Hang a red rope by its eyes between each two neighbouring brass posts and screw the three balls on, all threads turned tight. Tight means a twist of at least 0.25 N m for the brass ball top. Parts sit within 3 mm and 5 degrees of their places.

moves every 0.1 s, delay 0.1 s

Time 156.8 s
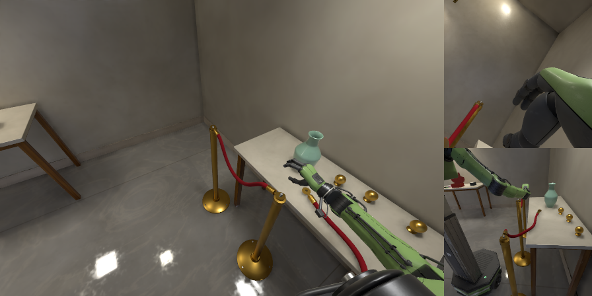C542 R568644374455557569468418548048t515515624i524578626m506579625r490541566e599608265

R516515499486507500500
R522519498480512499500
R525521498478516499500
R525522498479519499500
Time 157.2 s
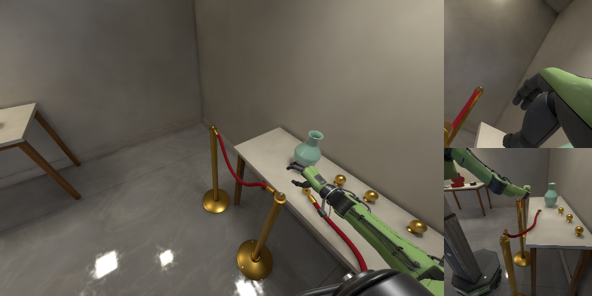C542 R575651373464571560475431568048t515515624i524578626m506579625r490541566e603603263

R524522498481521499500
R522520498483523499500
R521519498485526500500
R519517498487527501500
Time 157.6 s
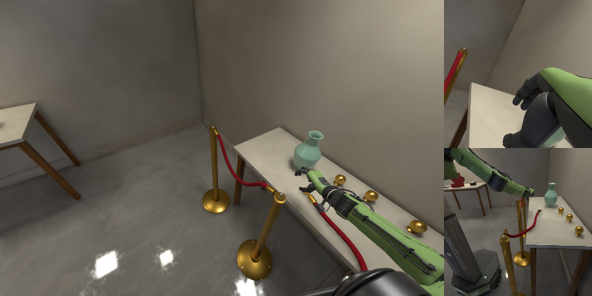C542 R585659371479585549496449586048t515515624i524578626m506579625r490541566e605601261

R518516498489527502500
R517515499491528503500
R516515499492528504500
R515514499492528505500
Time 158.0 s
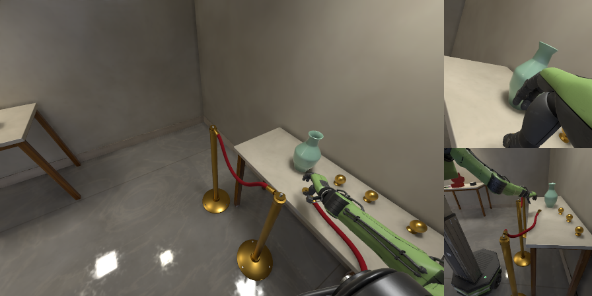C542 R594667370494592539536466587048t515515624i524578626m506579625r490541566e600608262

R515514499492528505500
R515513499493528505500
R515512500493528505500
R516512500493528506500
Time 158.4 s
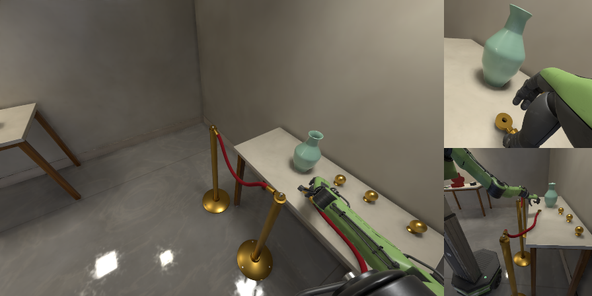C542 R600673369500595531566477571048t515515624i524578626m506579625r490541566e594613266

R516513499494527506500
R516513498495526506500
R515511498496523506500
R513509498498519505500
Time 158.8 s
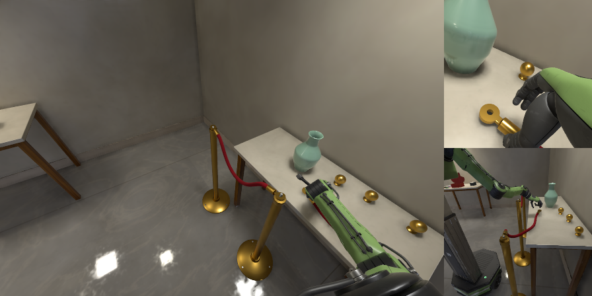C542 R606678369501598522590489542048t515515624i524578626m506579625r490541566e586618274

R510507498499514503500
R506504498499508502500
hold
hold
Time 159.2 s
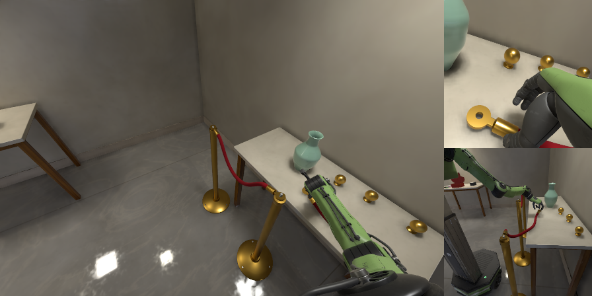C542 R610682368500598519598496521048t515515624i524578626m506579625r490541566e582618280

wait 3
R501499500
hold
hold
R500500500
hold
R500501500t500504500i500497500m500496500
R499508501500500501500t500505500m500498500
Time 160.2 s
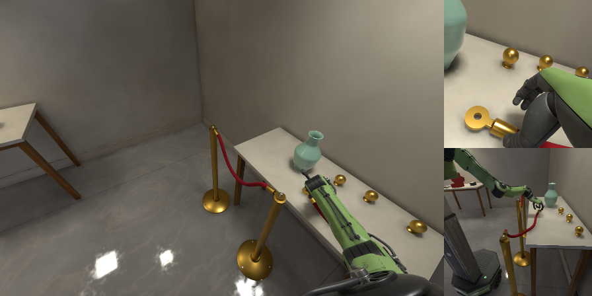C542 R610682368501598519598495522048t515515624i524578626m506579625r490541566e582618280

R498515502500500502500t500503500i500497500m500497500
R498519502500499503500t500506499i500496499m500497499
R499519501500499502500t501513498i499493499m500493499r500500497
R500515500500499502500t500499500i500501500m500499500r500499500
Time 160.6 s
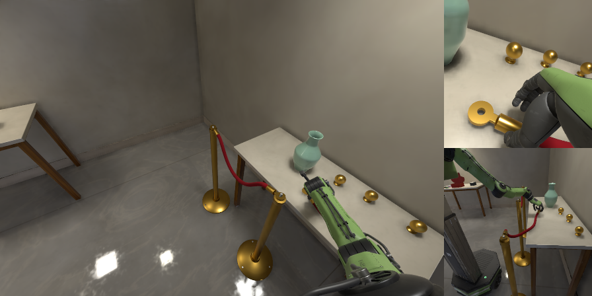C542 R610687369498598519598498522040t515519624i524575625m506575625r490541566e580619282

R500512499i500502501m500502501r500500501
R500507499500500501500r500500502
Ri500501500
Rt500499500
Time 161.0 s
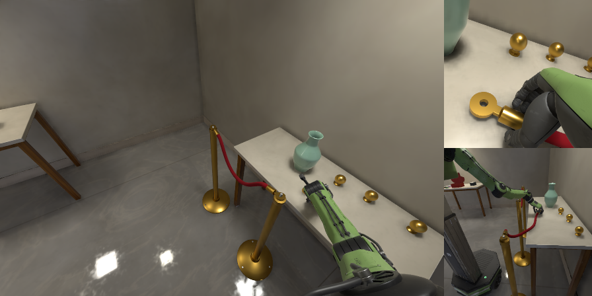C542 R610692368495598519597501523040t515520624i524574626m506575625r490540566e578620284

hold
Rt500505500i500495500m500496500
Rm500495500
Ri500495500m500495500
Rt500504500i500495500m500495500
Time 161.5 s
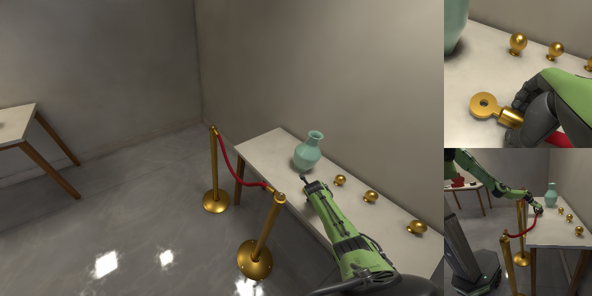C542 R610692369495598519597501523032t515523624i524570625m506571625r490540566e578620284

Rt500504500i500495500m500495500
Ri500495500m500495500
Rt500504500i500495500m500495500
Rt500499500i500499500m500497500
